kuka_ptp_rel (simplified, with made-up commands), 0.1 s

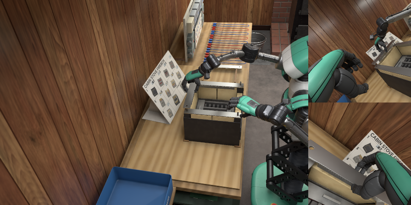R joints 112 4 -79 63 62 -85 57, 626 65 269, 8 -1 -100, 100 1 8, 32, tips 16 23 124, 24 70 126, 6 70 125, -10 43 56, -22 42 51. L joints 103 111 -52 115 136 -63 -21, 361 362 407, 47 -33 -82, -68 46 -57, 42, tips 15 -18 125, 22 -75 126, 4 -75 125, -13 -76 122, -28 -77 109. Torso joints 240. Base. Camera 347 1456 1360, 27 -73 -63, -96 -26 -11

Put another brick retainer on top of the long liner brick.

R: PTP_REL {A1 -0.12, A2 0.07, A3 -0.04, A4 0.25, A5 -0.11, A6 0.02, A7 0.18}
R: GRIP(17.5)
L: PTP_REL {A1 0.04, A2 0.06, A3 -0.01, A4 0.02, A5 0.05, A6 -0.02, A7 -0.03}
